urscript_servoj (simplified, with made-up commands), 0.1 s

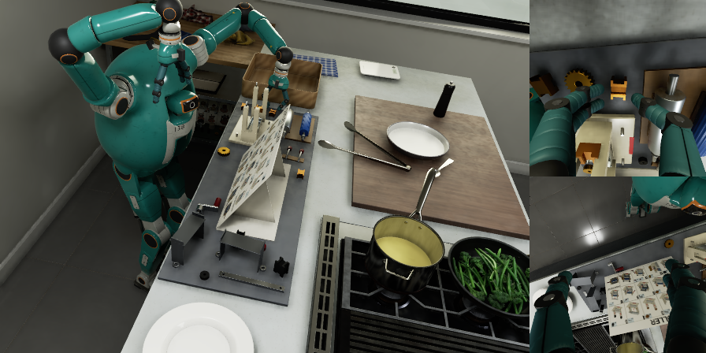R joints 4 143 42 93 -31 108 128, 277 -265 405, 0 0 -100, 0 100 0, 126, tips 0 -75 146, 12 74 147, -12 74 147. L joints 103 103 -104 117 -71 72 37, 346 393 60, -3 -12 -99, 99 16 -5, 38, tips 0 28 145, 12 -27 147, -12 -27 147. Torso joints 485. Base. Camera 1018 -1273 1078, -29 73 -62, 89 45 10
right: servoj([0.0642, 2.4946, 0.7302, 1.6265, -0.5449, 1.8776, 2.2261])
right: rq_move(0)
right: set_thumb([0.000, -0.075, 0.146])
right: set_index([0.012, 0.074, 0.147])
right: set_middle([-0.012, 0.074, 0.147])
left: servoj([1.8023, 1.8027, -1.8191, 2.0356, -1.2399, 1.2553, 0.6423])
left: rq_move(179)
left: set_thumb([0.000, 0.028, 0.145])
left: set_index([0.012, -0.027, 0.147])
left: set_middle([-0.012, -0.027, 0.147])
set_torso([0.485])
set_base([0.000, 0.000, 0.0000])

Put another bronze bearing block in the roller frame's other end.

left: servoj([1.7744, 1.7916, -1.8294, 2.0375, -1.2576, 1.2185, 0.6439])
set_base([0.000, 0.000, -0.0001])
